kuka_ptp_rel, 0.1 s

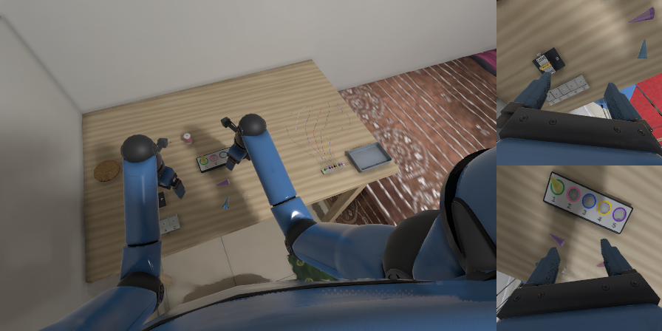R joints -8 16 95 8 -95 151, 589 -120 122, 23 17 -96, 62 -78 1, 72. L joints -11 15 102 0 -114 156, 526 127 147, 3 -2 -100, -59 -81 -1, 94. Torso joints 741. Camera 122 -20 853, 50 -15 -85, -29 -96 0

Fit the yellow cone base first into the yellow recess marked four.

R: PTP_REL {A1 -1.45, A2 0.54, A3 -2.80, A4 0.23, A5 5.08, A6 1.55}
R: GRIP(65.9)
